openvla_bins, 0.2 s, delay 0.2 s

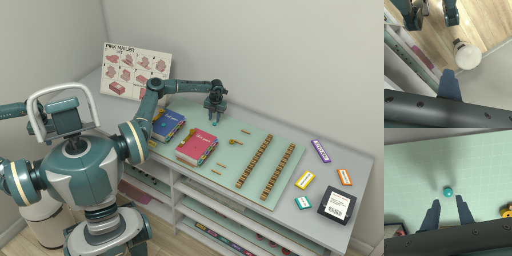R 118 -49 1751, -2 73 69, 90 30 -30, 32. L -648 64 1490, 0 72 69, -99 9 -10, 0. Base. Camera 1233, 1 -72 -69

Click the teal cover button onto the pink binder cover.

128 128 127 129 127 127 74 128 128 128 128 128 128 0 128 128 128
